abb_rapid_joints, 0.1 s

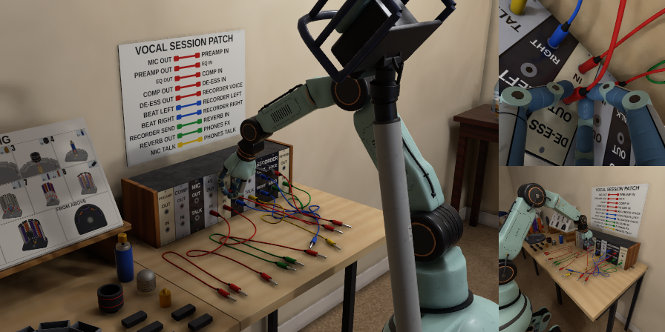R joints -3 17 95 -5 29 -97, 604 27 107, 47 -1 -88, -21 97 -12, 12, tips 0 -19 145, 10 8 146, -5 9 144. Torso joints 131. Base. Camera -597 1187 782, 65 -68 -33, -72 -69 0
MoveAbsJ [-3.4,17.0,94.5,-5.1,29.0,-97.1], vmax, fine, tool0;
g_MoveTo 11.9;
Set_thumb [0.0,-18.9,144.8];
Set_index [10.2,8.0,145.5];
Set_middle [-5.1,8.5,144.2];
Set_torso [131.1];
Set_base [0.0,0.0,0.0];

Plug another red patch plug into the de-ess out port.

MoveAbsJ [-3.3,17.2,92.7,-4.2,32.7,-98.1], vmax, fine, tool0;
g_MoveTo 10.5;
Set_thumb [0.0,-17.9,144.6];
Set_index [9.1,7.0,145.0];
Set_middle [-4.3,7.7,143.7];
